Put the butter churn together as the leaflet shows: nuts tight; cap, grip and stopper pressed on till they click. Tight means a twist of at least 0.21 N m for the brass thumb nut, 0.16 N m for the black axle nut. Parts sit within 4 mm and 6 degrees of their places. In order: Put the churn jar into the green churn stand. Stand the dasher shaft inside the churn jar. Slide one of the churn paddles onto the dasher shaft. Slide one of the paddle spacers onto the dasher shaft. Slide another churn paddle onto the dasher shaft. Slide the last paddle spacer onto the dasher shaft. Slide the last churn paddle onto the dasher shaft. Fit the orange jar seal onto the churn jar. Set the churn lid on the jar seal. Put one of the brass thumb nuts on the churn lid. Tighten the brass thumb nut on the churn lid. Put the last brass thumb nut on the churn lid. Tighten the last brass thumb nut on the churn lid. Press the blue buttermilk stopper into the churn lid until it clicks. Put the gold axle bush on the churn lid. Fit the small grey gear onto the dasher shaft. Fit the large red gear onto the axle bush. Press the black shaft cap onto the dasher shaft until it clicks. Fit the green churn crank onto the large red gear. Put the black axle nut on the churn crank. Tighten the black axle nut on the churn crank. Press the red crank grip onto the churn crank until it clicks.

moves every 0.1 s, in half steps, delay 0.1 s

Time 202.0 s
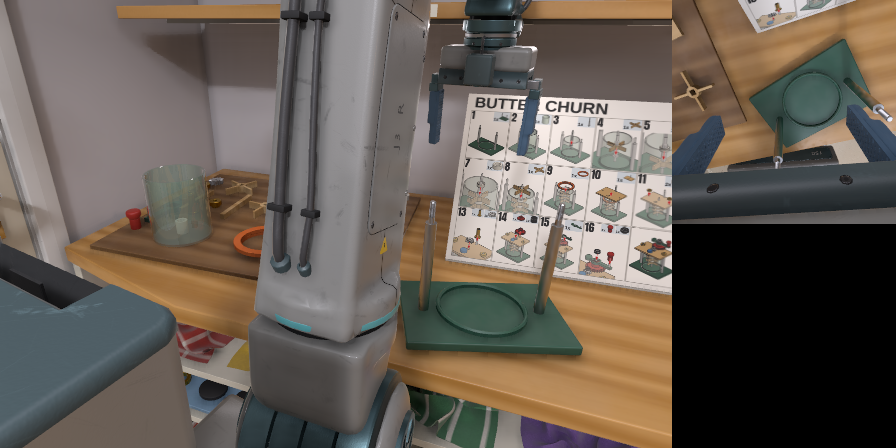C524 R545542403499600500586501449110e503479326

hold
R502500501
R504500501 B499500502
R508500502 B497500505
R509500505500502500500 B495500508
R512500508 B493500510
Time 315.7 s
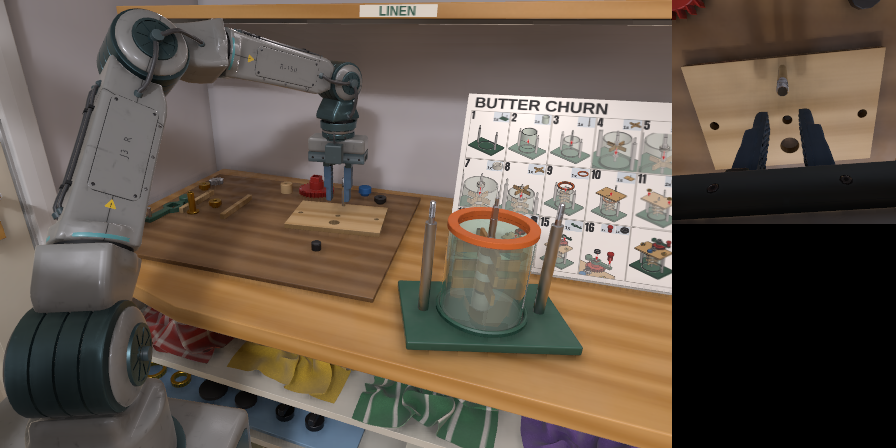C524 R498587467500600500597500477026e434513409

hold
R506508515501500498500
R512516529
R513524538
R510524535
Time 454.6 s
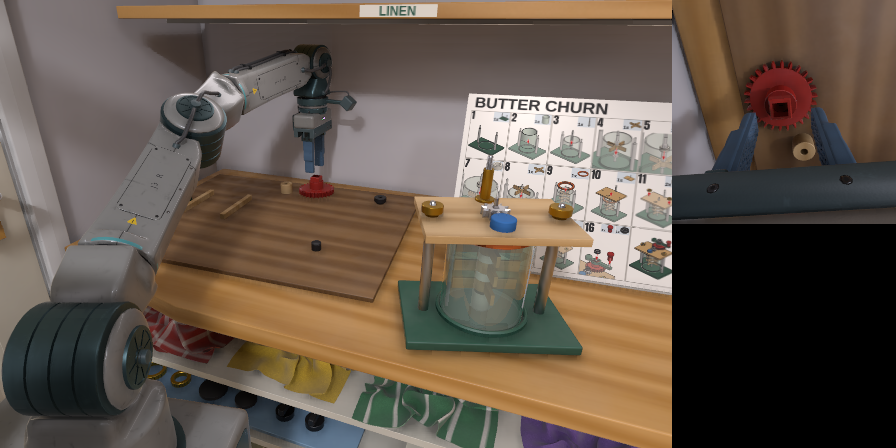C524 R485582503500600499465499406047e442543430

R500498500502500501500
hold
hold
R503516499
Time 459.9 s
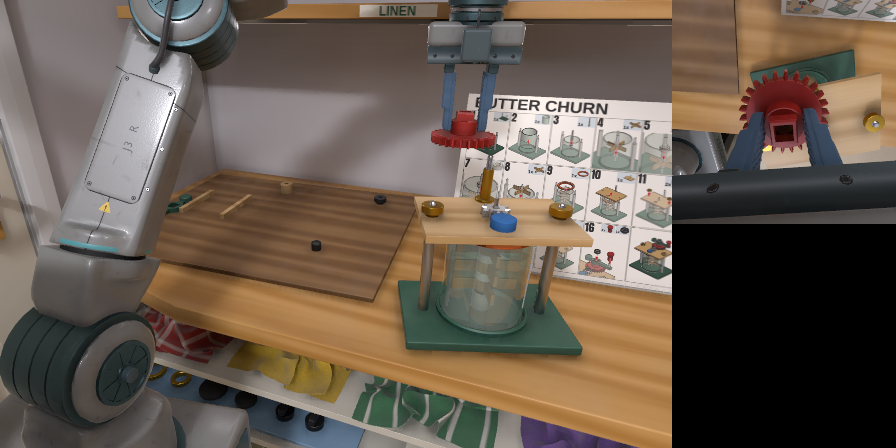C524 R544535399500600500599500487034e463502384

R523506482501490498500
hold
hold
hold
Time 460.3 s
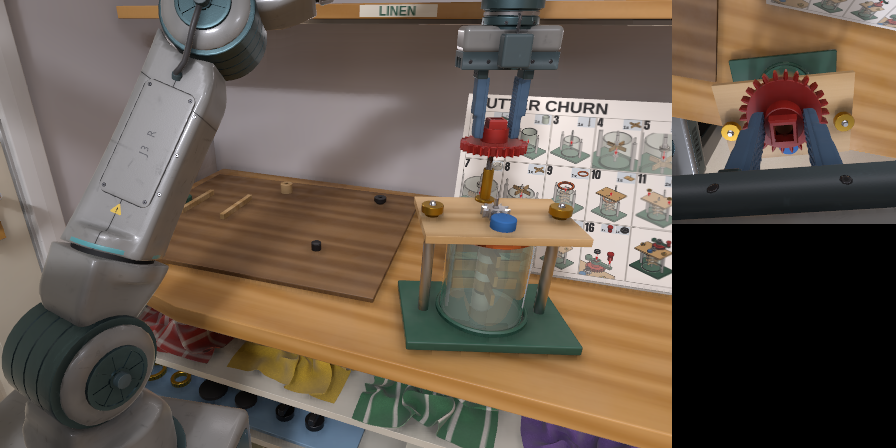C524 R549537395500600500600500494034e465503383

R499514502500498500500
R499528504499496502500
R499532504
R499526502500498500500
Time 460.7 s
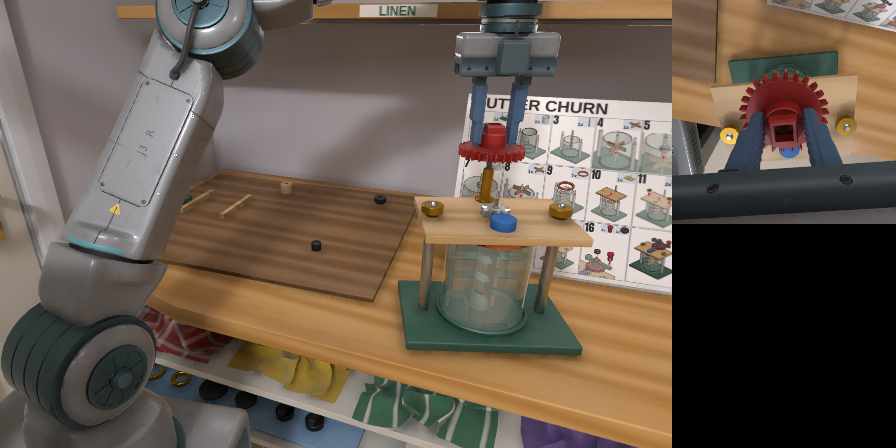C524 R549541396500600500600500496034e464503384

R498520499
R498516499
R500510500
hold
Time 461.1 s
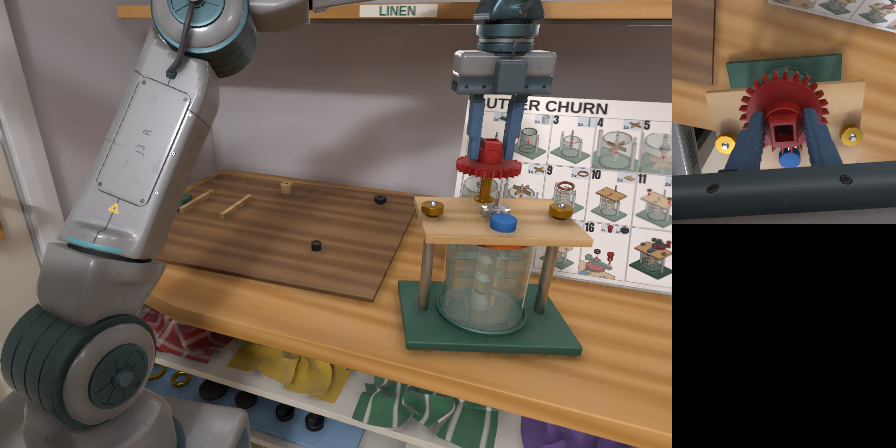C524 R549545396500600500600500496034e463502384

hold
hold
R500516500
R500532500
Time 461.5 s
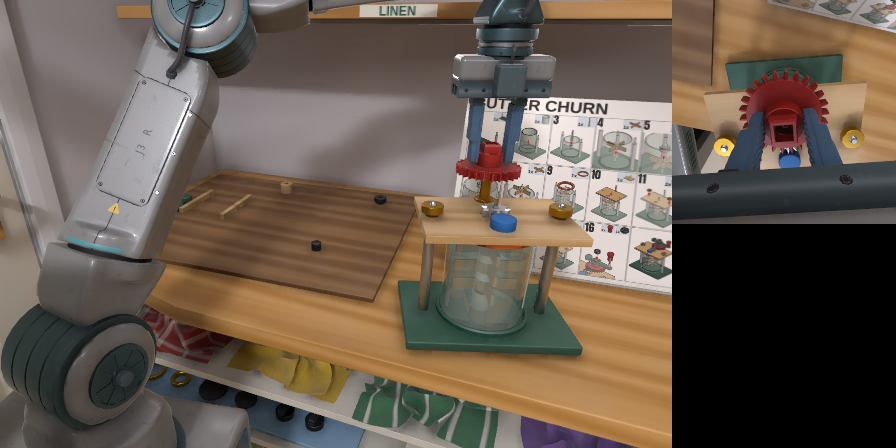C524 R549546396500600500600500496034e463502384

R500534500
R500526500
R500520500
R500516500
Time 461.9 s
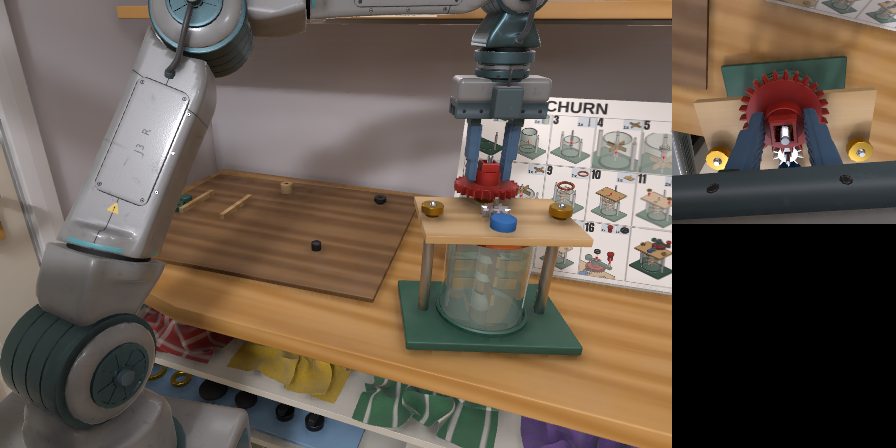C524 R549552396500600500600500496034e462502385

R500508500
hold
hold
R500500500500500500514
R500500500500500500508
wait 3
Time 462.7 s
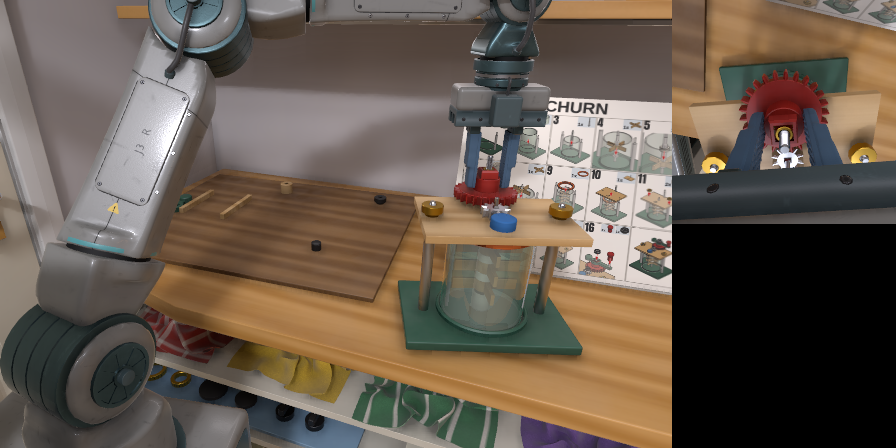C524 R549554396500600500600500496034e462502385

hold
hold
hold
R500486500e501504504
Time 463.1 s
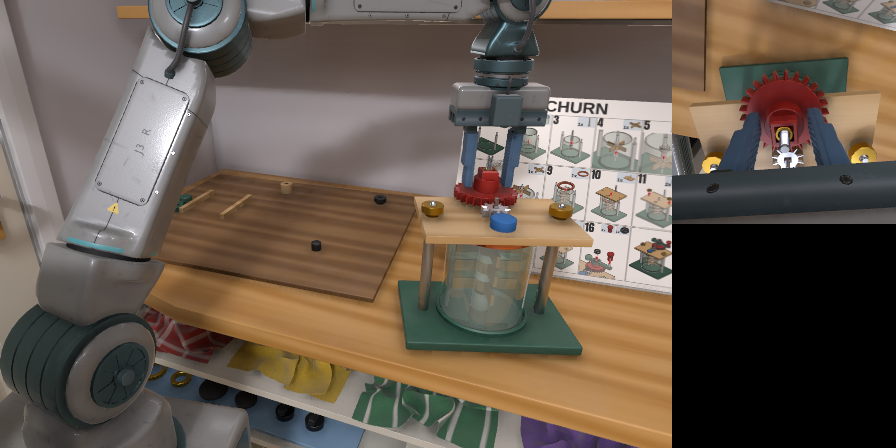C524 R549553396500600500600500496042e462502385

R500460500
R497436501
R496418501
R479422508500500500489
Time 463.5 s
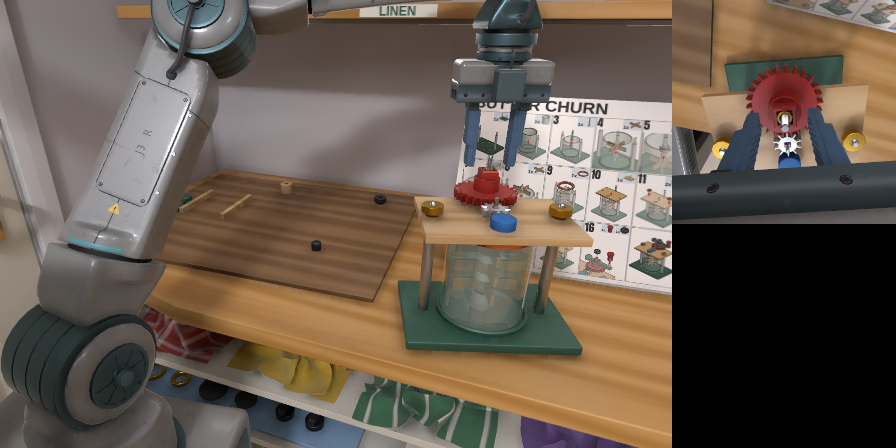C524 R548542396500600500600500496042e463502384

R453440520
R431468532e441476493
R421498537
R422528538
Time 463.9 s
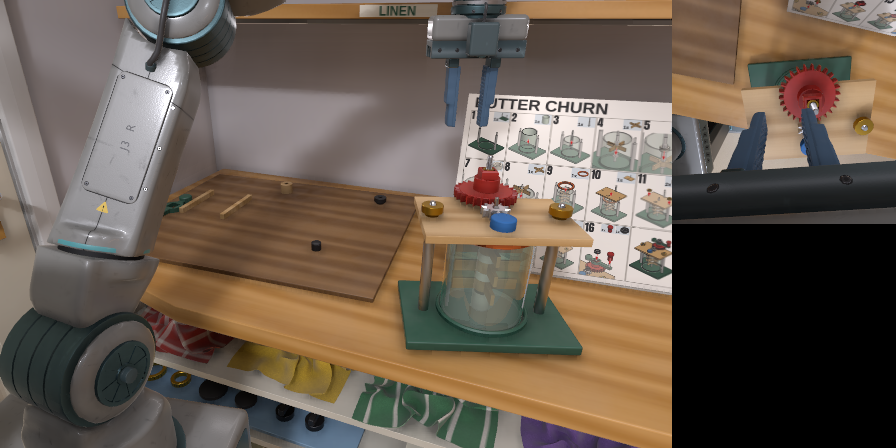C524 R536534402500600500600500496031e453498381

R427544535
R432554535
R436560536
R439562533
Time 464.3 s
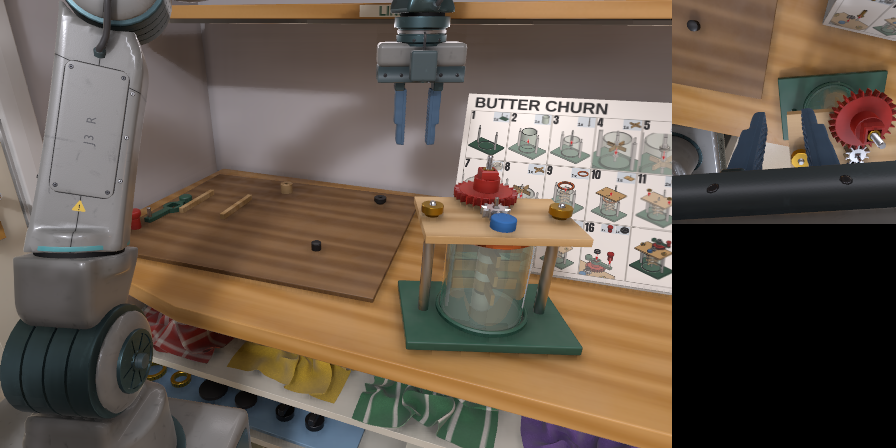C524 R522545409500600500600500496031e441493375

R441564533e466490476
R443566534e470492482
R445568534e475494486
R445570533e480496489
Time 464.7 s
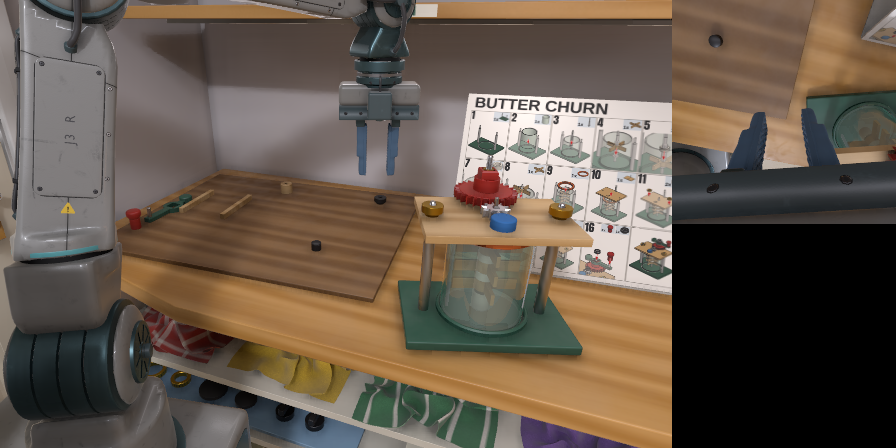C524 R510559416500600499600500496031e434491371

R445570533e482500496
R446570535e482502505
R448568536e483504513
R448568536e481506519
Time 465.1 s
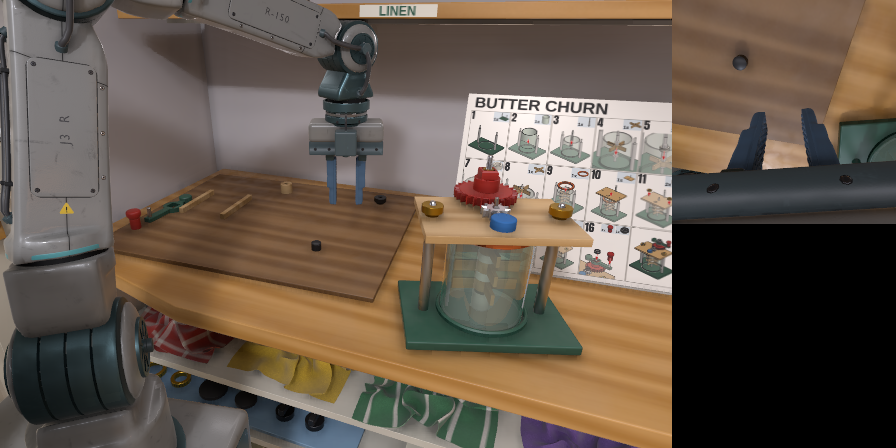C524 R499573423500600499600500496031e431491372

R450566538e481508525
R455558534e483508526
R466546527e484508522
R478530516e491506514
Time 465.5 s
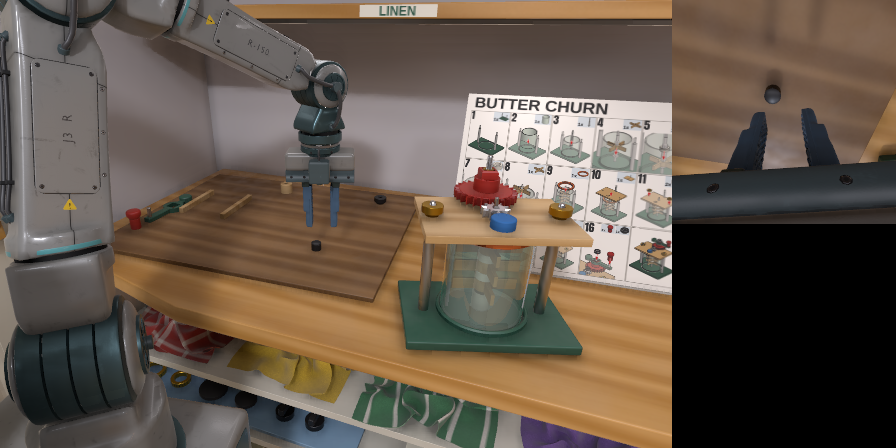C524 R489585429500600499600500496031e427493377

Re496502505
hold
R500498500
hold
hold
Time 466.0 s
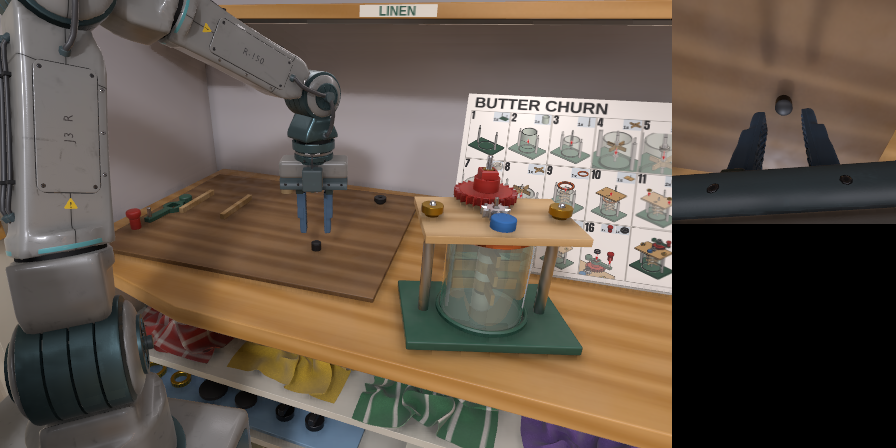C524 R488587430500600499600500496031e427493378

R500522500502498501500
R500542500
R502546501
R500532500
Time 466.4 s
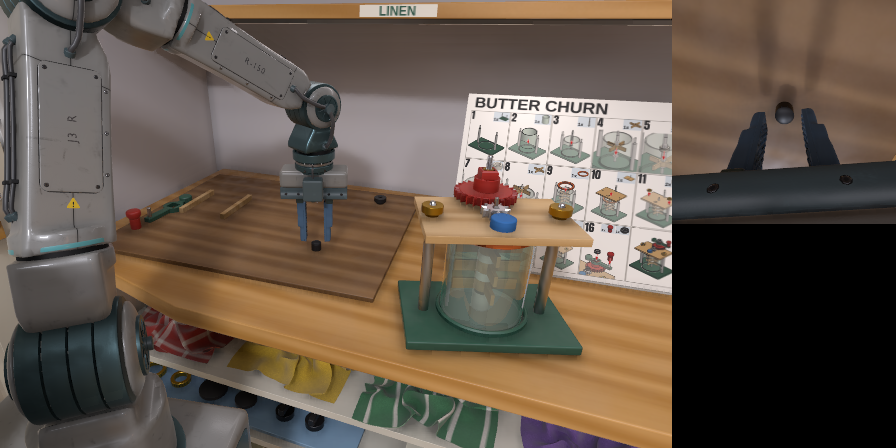C524 R488593430500600500600500496031e427495381

R500516500
R500506500
hold
R500500500500500500469
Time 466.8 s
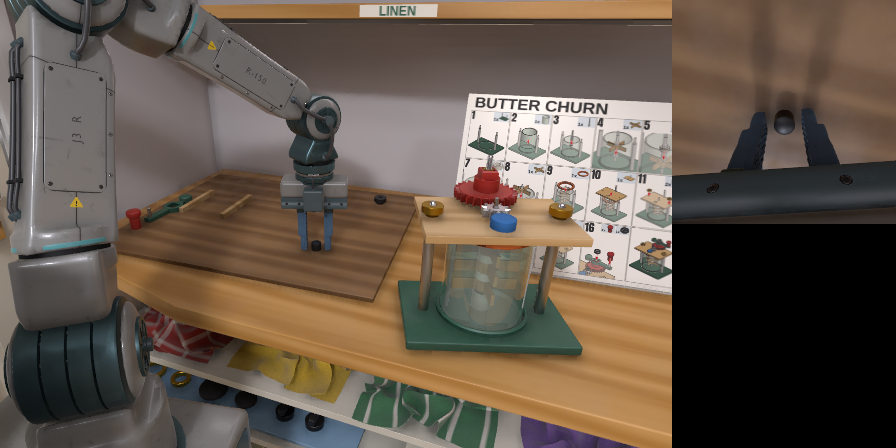C524 R488596430500600500600500497031e427495382

hold
hold
hold
R500498500
R500486500
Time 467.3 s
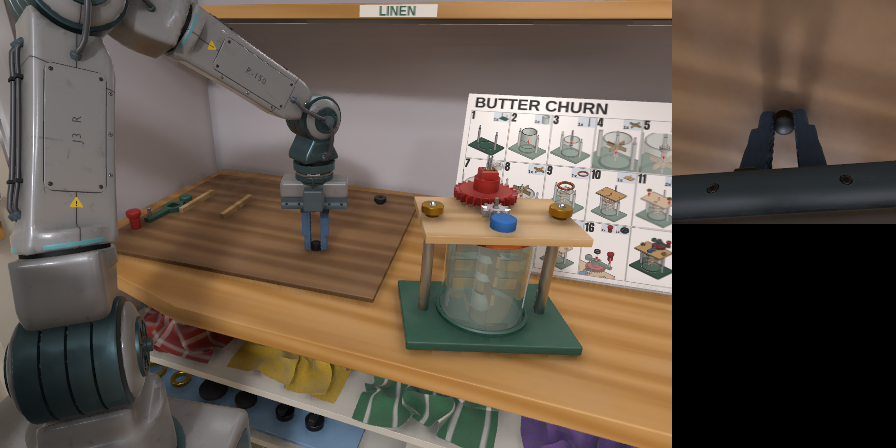C524 R488596430500600500600500497017e427495382

R500472500
R500468500
R500472500
R500484500e496498494
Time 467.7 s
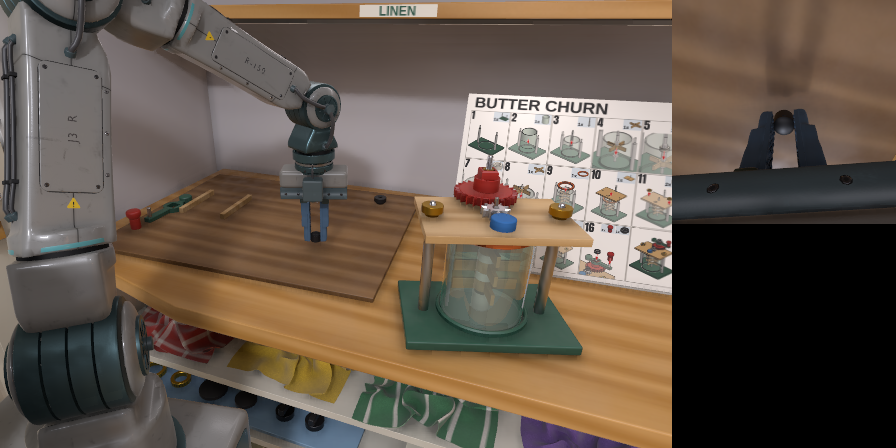C524 R488590431500600500600500497017e427494379

hold
hold
hold
R516478490
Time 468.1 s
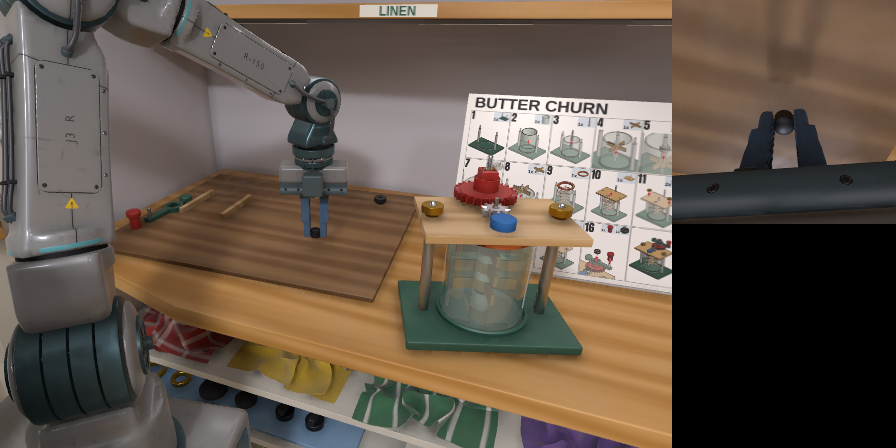C524 R488589430500600500600500497017e427494379

R532456481
R549434467500502500500
R555424459
R560420452
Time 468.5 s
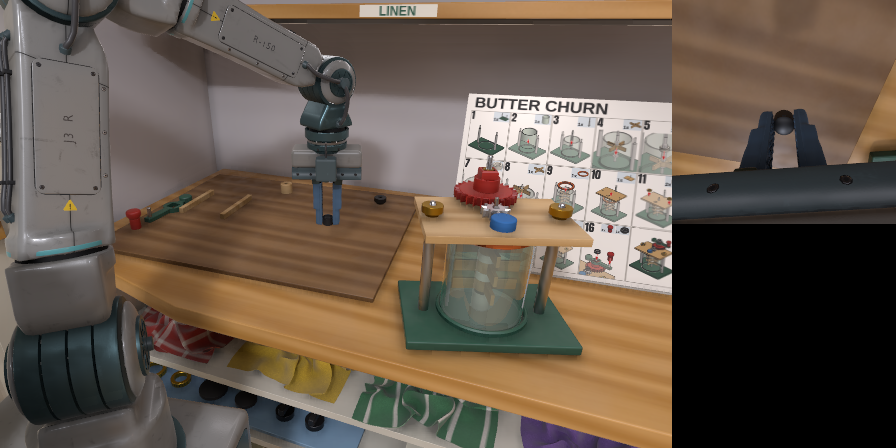C524 R497577425500600500600500496017e430492373

R560424446e517492474
R562428440
R561430436500502500500
R564436433
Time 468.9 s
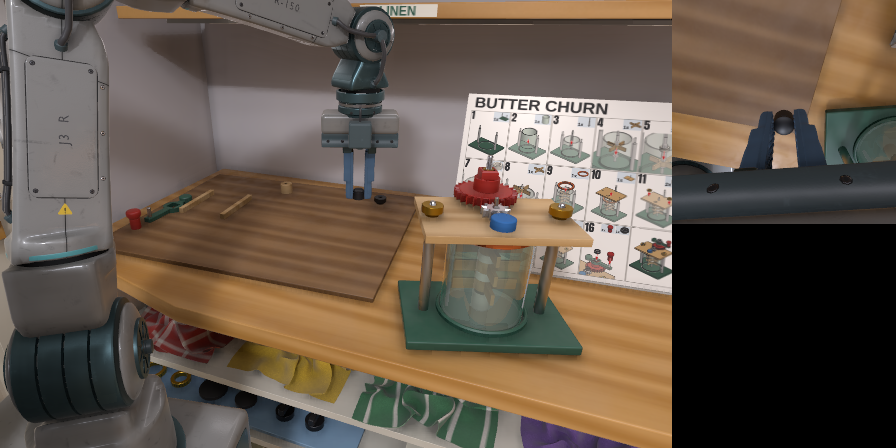C524 R511560411500600501600500495017e435490368

R565440429
R567448429498500499500
R572454427
R577464431498502499500
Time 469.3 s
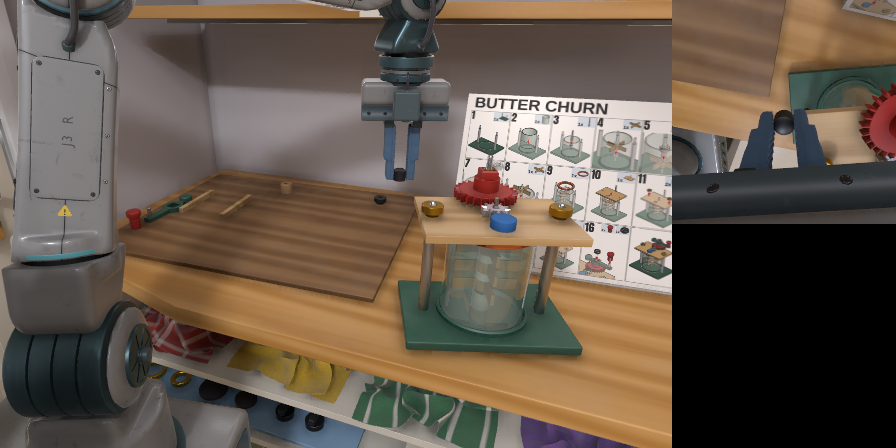C524 R523550398500600501600500495017e440491369

R584474435e556524548
R589488447e570530550
R588500457e577534542
R573508471e566530530
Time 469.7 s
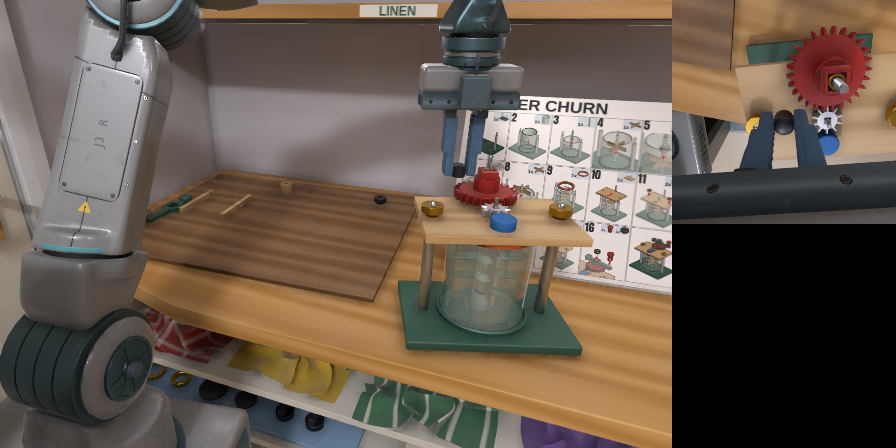C524 R543548386500600500600500494017e454497378

R552508483
R527504496
R509502499
R500500500
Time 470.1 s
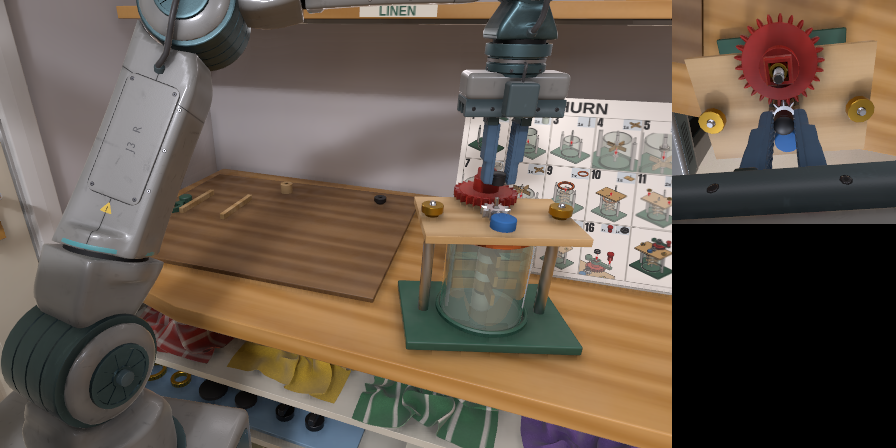C524 R548548385500600500600500495017e461500381

hold
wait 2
R499506491
R497514482
R499518485
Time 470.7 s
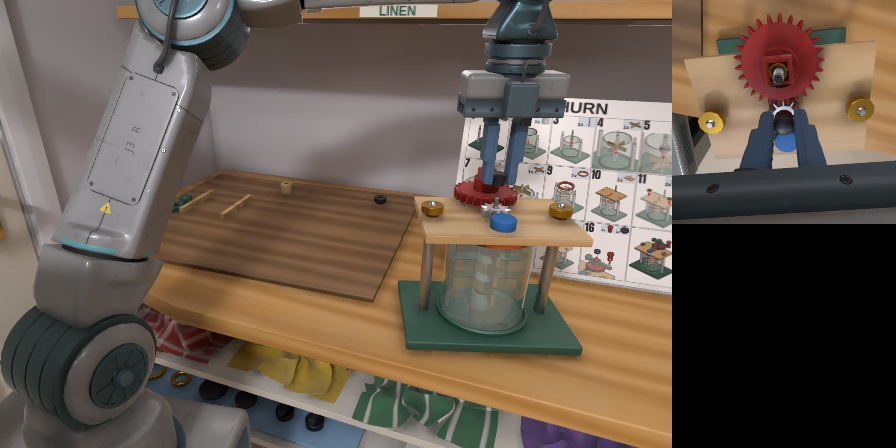C524 R548549384500600500600500494017e460499380

R498516493
R500516500
R500516500
hold
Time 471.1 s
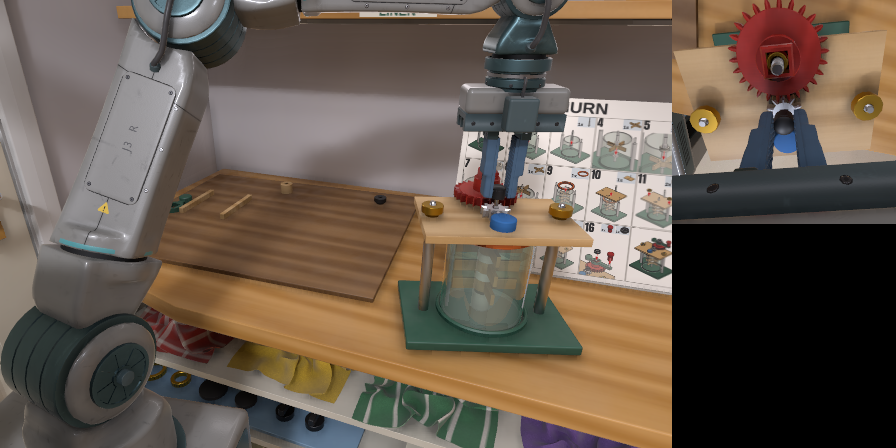C524 R548553382500600500600500494017e460499380

hold
R500500500
hold
hold
R500506500
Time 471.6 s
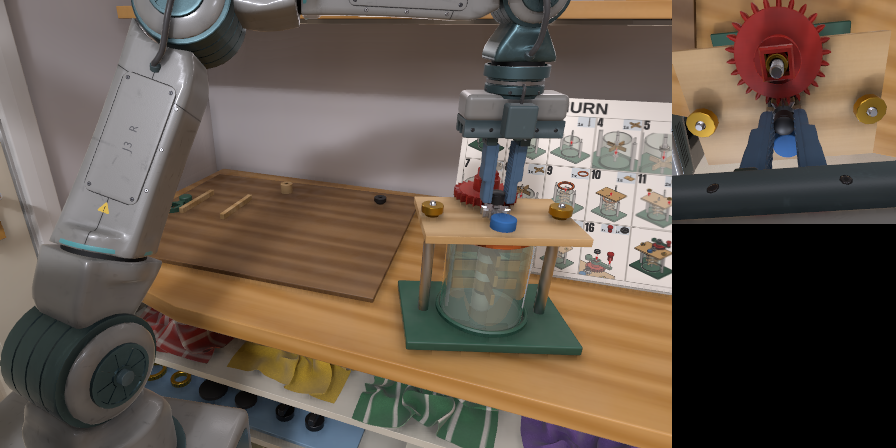C524 R548554382500600500600500494017e460499380

R500512500
R500516500
R500520500
hold
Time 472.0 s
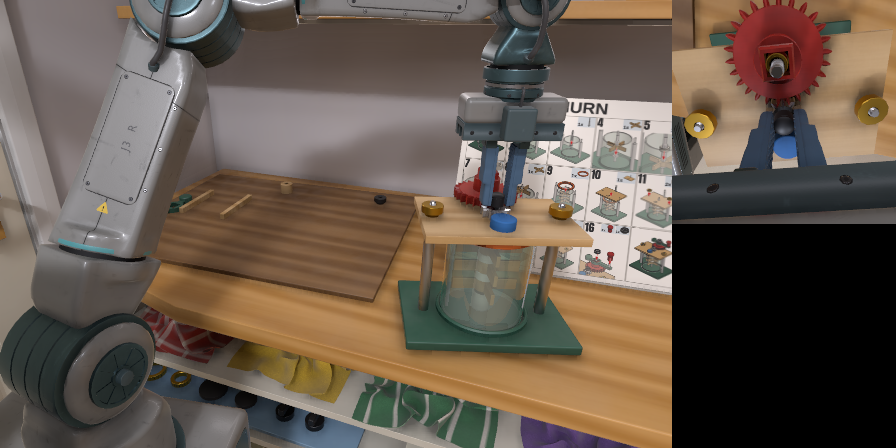C524 R548555382501600500600499494017e460499380

hold
R501516503
hold
R501512503
R500500500
R500486500
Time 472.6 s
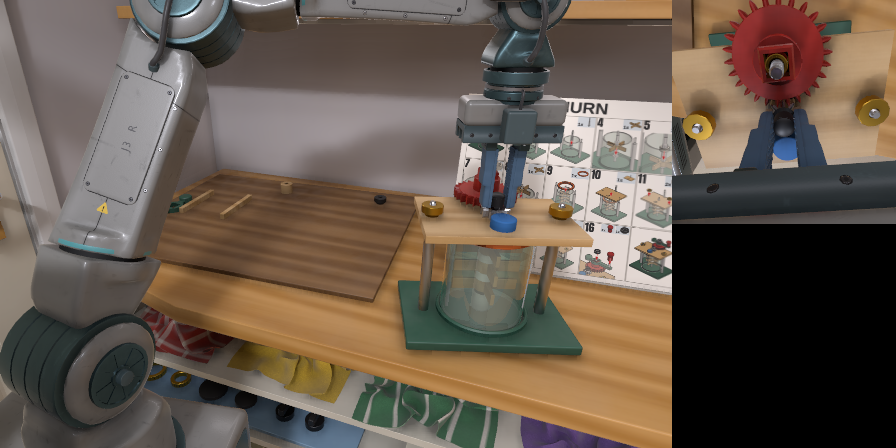C524 R548555382500600500600500494017e460499380

R500484500
hold
hold
R500498500
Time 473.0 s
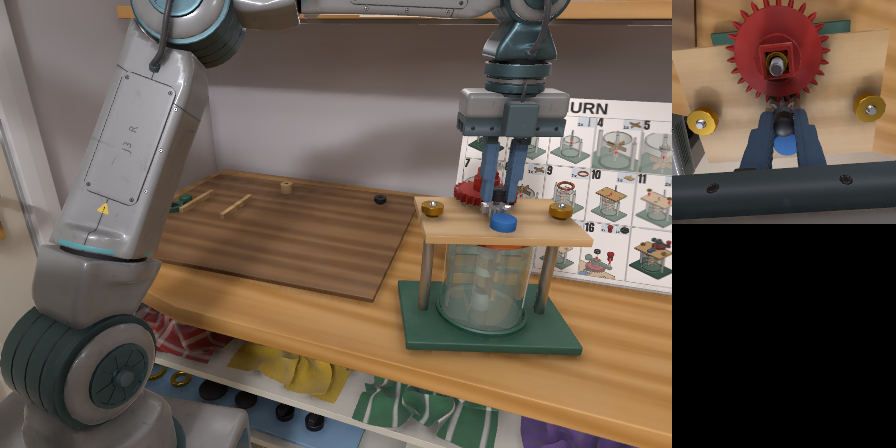C524 R548553382500600500600500494017e460499380

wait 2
R500506500
R500512500
R499512502
R500504500500500500515
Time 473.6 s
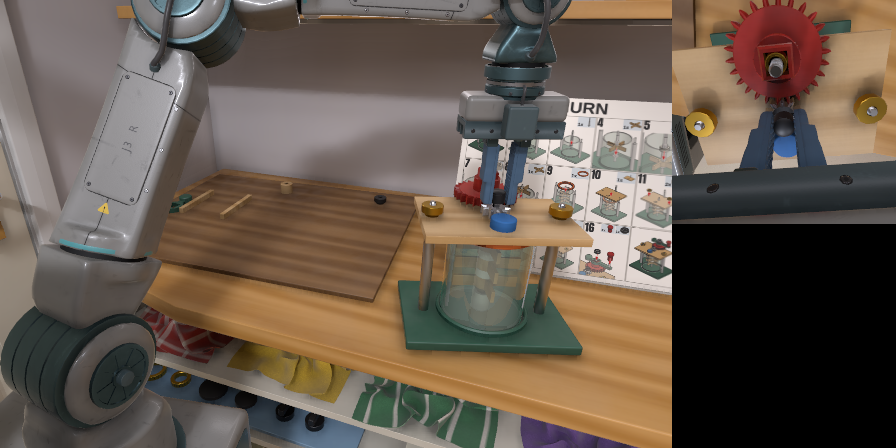C524 R548555382500600500600500494017e460499380

R500500500500500500509
hold
hold
R498496499
